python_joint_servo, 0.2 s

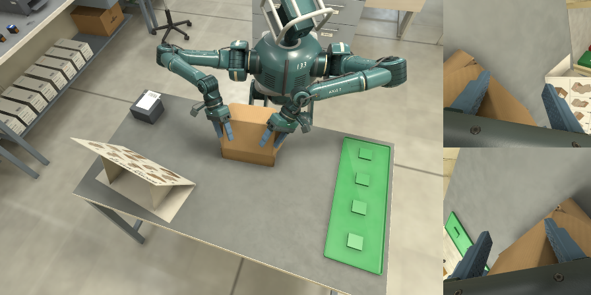R joints 138 66 -118 121 -78 62 -84, 451 -215 176, 49 32 -81, -51 -65 -56, 70. L joints 127 23 -108 108 95 -48 124, 470 -41 174, 46 -43 -78, 41 -67 62, 70. Torso joints 254. Base. Camera 1079 -39 1059, -54 -17 -83, -16 98 -9
right.servo_j([2.413, 1.148, -2.055, 2.119, -1.359, 1.077, -1.463])
right.gripper.move(0.070)
left.servo_j([2.218, 0.400, -1.882, 1.880, 1.650, -0.846, 2.168])
left.gripper.move(0.070)
torso.move(0.254)
base.move(0.000, 0.000, 0.000)

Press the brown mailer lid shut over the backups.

right.servo_j([2.442, 1.122, -2.079, 2.126, -1.361, 1.124, -1.614])
left.servo_j([2.242, 0.404, -1.926, 1.974, 1.487, -0.796, 2.316])
